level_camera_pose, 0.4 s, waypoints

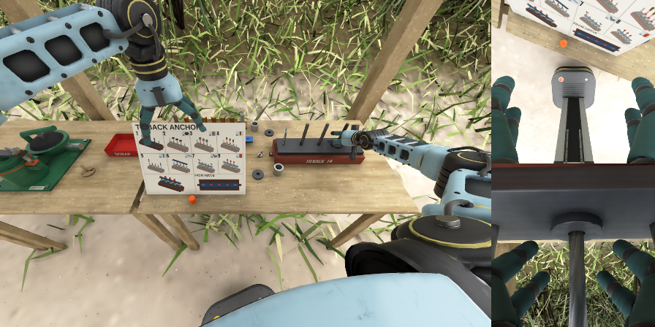R 439 563 624, -1 64 77, -100 -1 0, 73, tips 18 -42 131, 19 47 131, -19 34 131, -19 -34 131. L -177 288 349, 0 100 0, 93 0 36, 112, tips 19 66 131, 19 -66 131, -19 -66 131, -19 66 131. Base. Camera 676, 0 77 64, 100 0 0
R610641406499564577400499500073t500500500i500500500m500500500r500500500 L456572337500600500593500536112t500500500i500500500m500500500r500500500 B500500500

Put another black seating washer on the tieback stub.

R608613404494572569400500491067i500494500m500508500r500492500
